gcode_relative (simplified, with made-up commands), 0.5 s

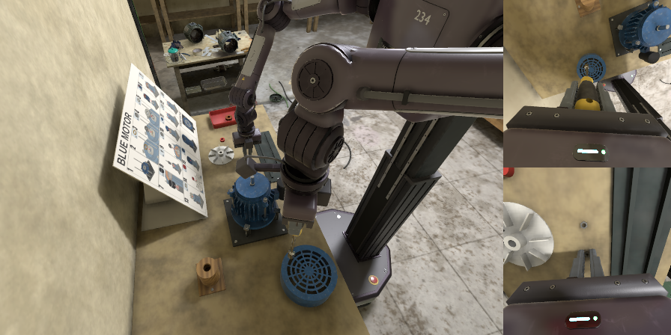R 423 -298 13, 0 1 -100, -100 2 0, 9. L 448 246 386, -1 -1 -100, -42 -91 1, 32. Base. Camera 577 473 821, -14 -65 -75, -97 25 -3

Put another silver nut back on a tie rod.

T1 G91 G1 X3.6 Y6.7 Z27.1 A0.0 B0.0 C2.5 S0.1
T2 G91 G1 X0.0 Y0.0 Z0.0 A0.0 B0.0 C0.0 S0.0
